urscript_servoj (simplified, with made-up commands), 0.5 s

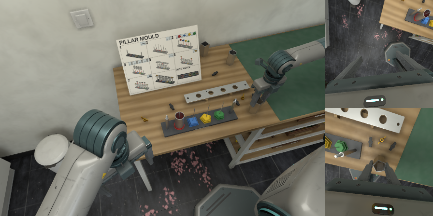R joints 84 69 -88 141 -94 89 -91, 391 -317 83, -1 0 -100, -30 -95 0, 44. L joints 112 68 -76 126 -61 112 -115, 402 358 330, 0 0 -100, 0 -100 0, 128. Torso joints 705. Base. Camera 206 358 897, 46 -31 -83, -61 -79 -5
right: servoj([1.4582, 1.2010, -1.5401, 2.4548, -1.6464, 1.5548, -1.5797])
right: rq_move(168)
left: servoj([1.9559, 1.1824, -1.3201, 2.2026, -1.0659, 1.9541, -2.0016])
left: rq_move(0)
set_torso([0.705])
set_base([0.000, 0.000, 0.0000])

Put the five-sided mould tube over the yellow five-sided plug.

right: servoj([1.7017, 1.0238, -1.4358, 2.3704, -1.3378, 1.6889, -1.3673])
right: rq_move(188)
set_base([0.000, 0.000, -0.0001])
